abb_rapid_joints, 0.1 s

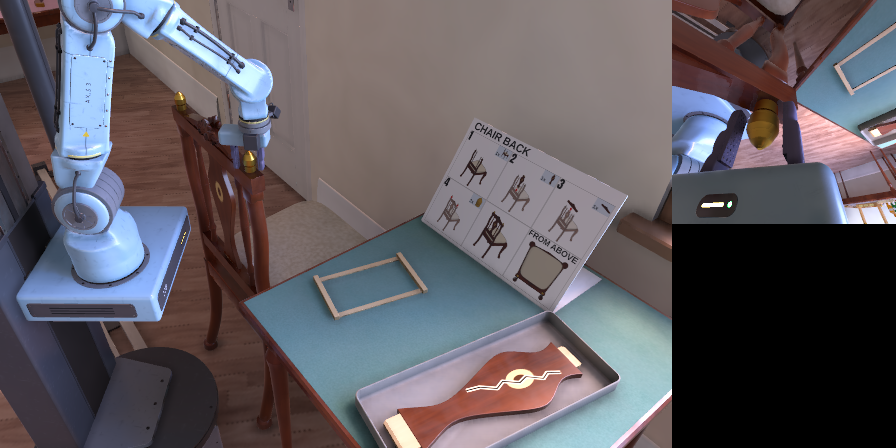R joints -3 10 22 126 -19 52 113, 388 139 982, 0 -1 -100, 99 -13 0, 44. Torso joints 473. Base. Camera 572 -908 1645, -1 78 -62, 100 1 0
MoveAbsJ [-3.2,10.1,22.2,126.3,-19.4,52.3,112.5], vmax, fine, tool0;
g_MoveTo 44.4;
Set_torso [473.2];
Set_base [0.0,0.0,0.0];

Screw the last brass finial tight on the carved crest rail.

MoveAbsJ [1.4,11.1,29.1,125.7,-21.9,53.2,89.4], vmax, fine, tool0;
Set_base [-0.1,0.1,0.0];
